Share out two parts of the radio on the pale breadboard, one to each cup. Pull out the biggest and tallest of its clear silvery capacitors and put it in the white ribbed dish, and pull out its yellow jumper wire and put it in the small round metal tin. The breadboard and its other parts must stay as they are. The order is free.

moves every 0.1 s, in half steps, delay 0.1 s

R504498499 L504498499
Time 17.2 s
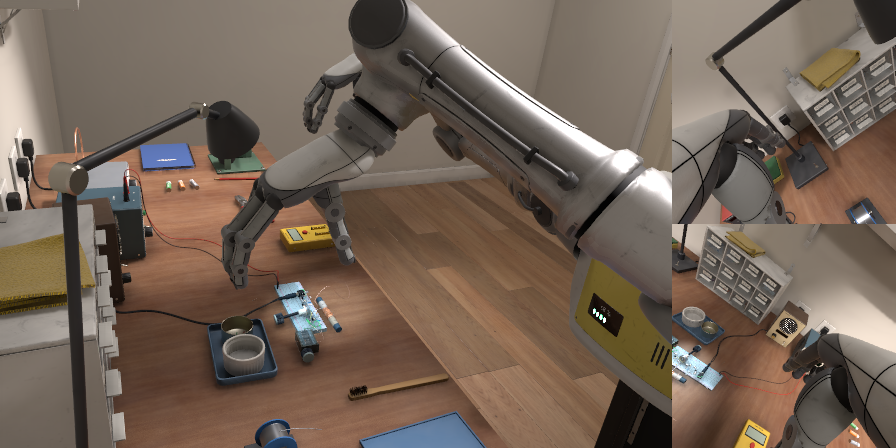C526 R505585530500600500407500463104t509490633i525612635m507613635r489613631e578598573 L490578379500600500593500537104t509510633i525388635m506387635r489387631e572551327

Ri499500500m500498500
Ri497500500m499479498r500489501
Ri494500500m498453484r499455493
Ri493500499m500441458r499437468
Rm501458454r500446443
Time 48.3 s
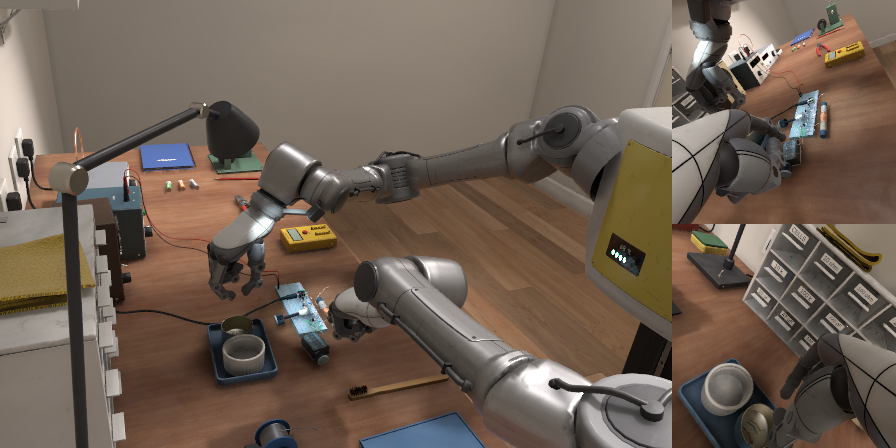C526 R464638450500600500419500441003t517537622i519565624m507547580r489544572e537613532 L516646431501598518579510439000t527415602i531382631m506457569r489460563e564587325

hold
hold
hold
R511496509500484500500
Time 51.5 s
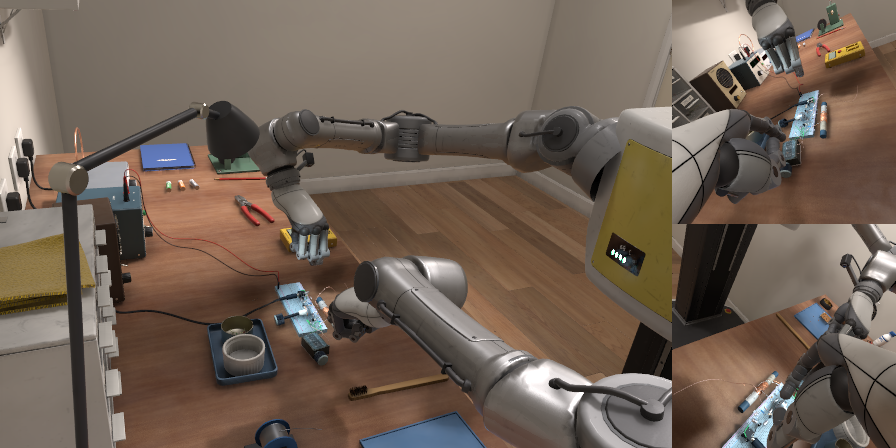C526 R492639483500600500562500422003t517537622i519565624m507547580r489544572e544596549 L516646431501598518579510439000t527415602i531382631m506457569r489460563e564587325

R504524499 L471504527492504502500
R502534501 L454506543488506501500
R502536499 L446508551486506502500
R502532499 L451516558486508502500
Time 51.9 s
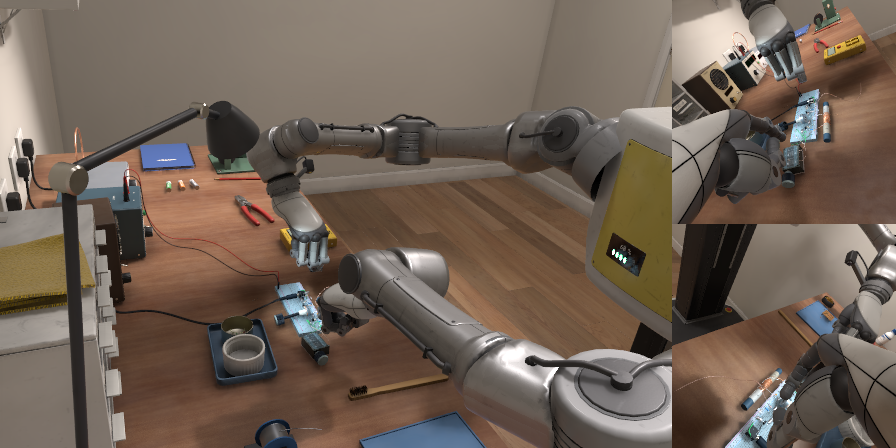C526 R492645483500600500562500422003t517537622i519565624m507547580r489544572e545599549 L508647437501599511576506436000t527415602i531382631m506457569r489460563e558585338

R504526499 L465524556486508502500
R503522497 L481530543488506503500
R503520497 L495532526493504504500
R504514499 L502530514497502503500
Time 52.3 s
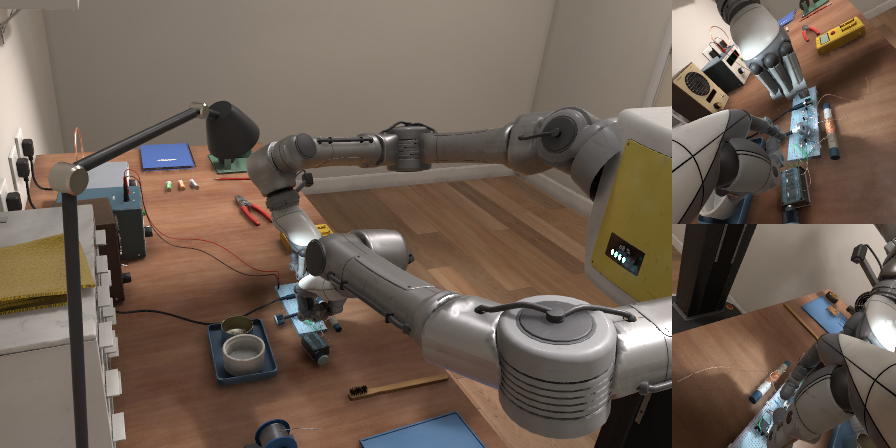C526 R492651483500600500562500422003t517537622i519565624m507547580r489544572e545602548 L501653448501600501573500431000t527415602i531382631m506457569r489460563e554586353

R502512499 L504526507
R502512499 L503518503
R502512499 L502514499
R502510499 L504512499
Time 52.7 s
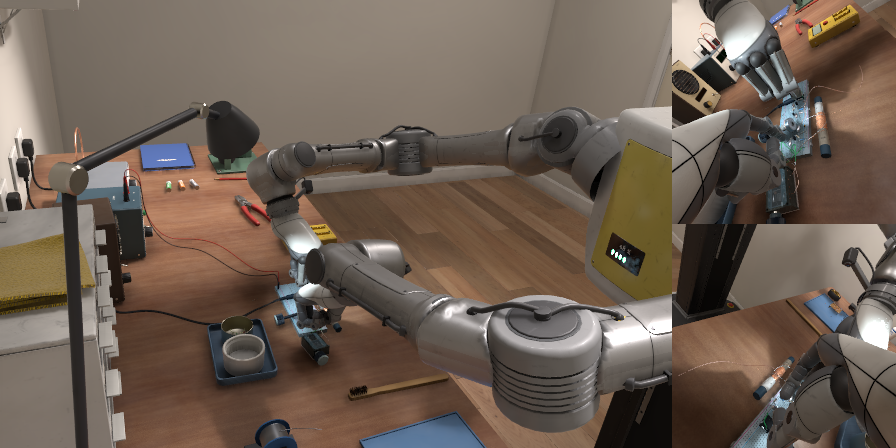C526 R492655483500600500562500422003t517537622i519565624m507547580r489544572e546604548 L501659449500600500572500431000t527415602i531382631m506457569r489460563e555589355

R504508499 L504512499
R504504499501498502500 L503512497i501500500
L501514498
R499500498500500500500 L502514499
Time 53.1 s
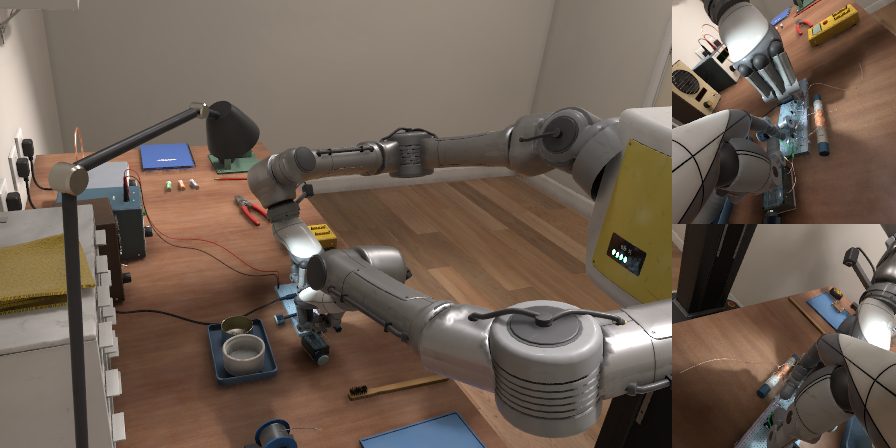C526 R492656483500600500563500422003t517537622i519565624m507547580r489544572e546604548 L501660449498600502572502431000t527415602i531380630m506457569r489460563e555590354

hold
Li500503501
hold
Li500504502
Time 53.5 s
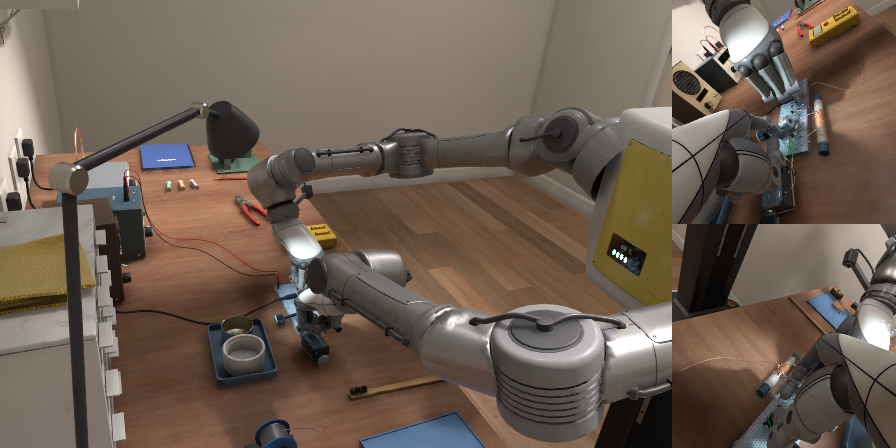C526 R492656483500600500563500422003t517537622i519565624m507547580r489544572e546605547 L501660449498600503572504431000t527415602i531379630m506457569r489460563e555590354

R500500500
R498502501
R498504501 Li500505502
hold
R502500499500502500500 Li500506502
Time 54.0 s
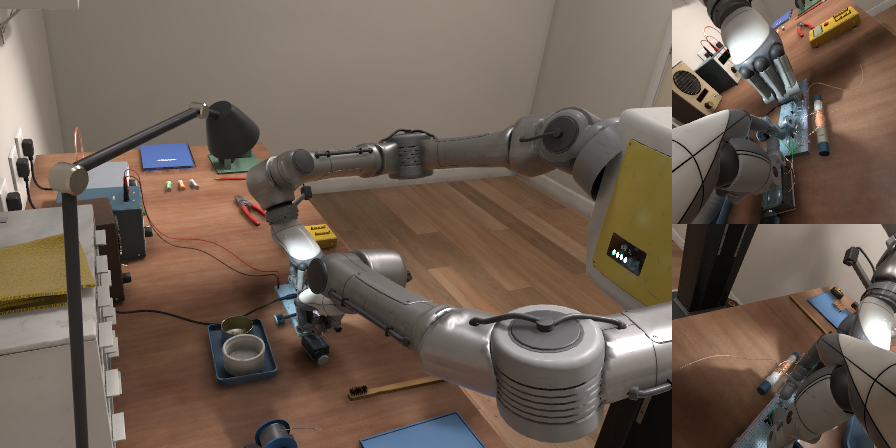C526 R492657483500600500563500422003t517537622i519565624m507547580r489544572e545605547 L501660449498600503572504431000t527415602i531380630m506457569r489460563e555590354

hold
Li500506503
hold
Rt500502500i500498500 Li500507503
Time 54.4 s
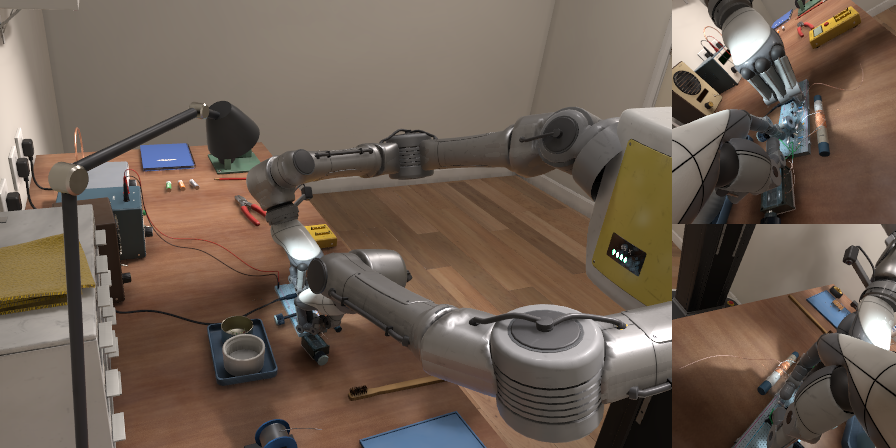C526 R492657483500600500562500421003t517537622i519565624m507547580r489544572e546605547 L501660449498600503572504431000t527415602i531380631m506457569r489460563e555590354

Rt501505500i501495500
hold
Rt501505500i500495500
Rt501505500i500499500 Li500505502
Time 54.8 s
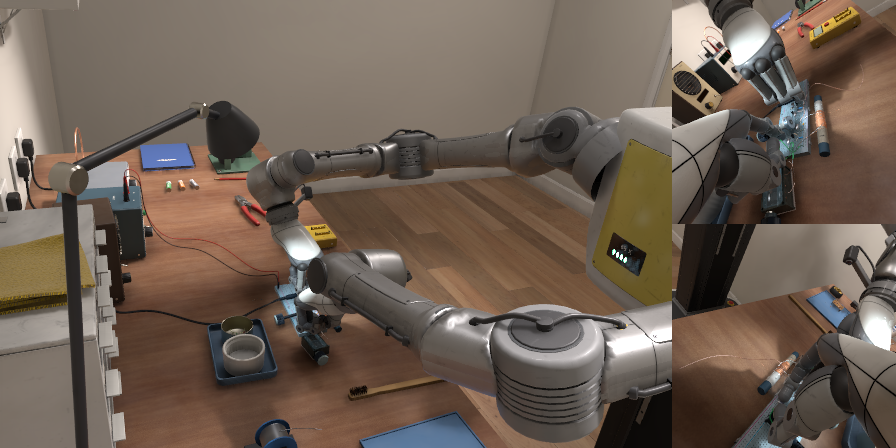C526 R492657483500600500562500421000t518541622i519560624m507547580r489544572e546605547 L501660450498600503572504431000t527415602i531380631m506457569r489460563e555590354

Rt500501500i500499499
Rt500502499i501496498m500500499r500500498
Rt500503498i501494497m500500496r500500497
Rt500503498r500500497
Rt500504499m500500496r500500497
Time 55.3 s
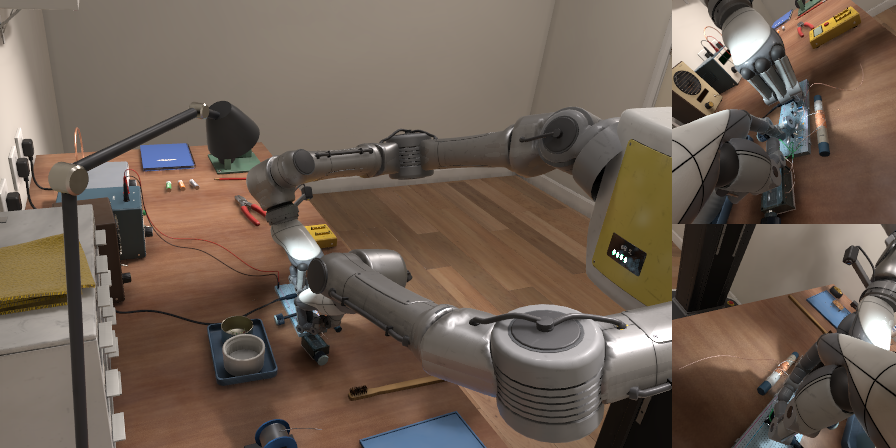C526 R492657483500600500562500421000t519544622i520559624m507547578r489544569e546605547 L501660449498600503572504431000t527415602i531380631m506457569r489460563e555590354

Rm500500497r500500497
Rm500500497r500500497 Li500506501
R500496500t500504498m500500497r500500497
R500494500 Li500507502
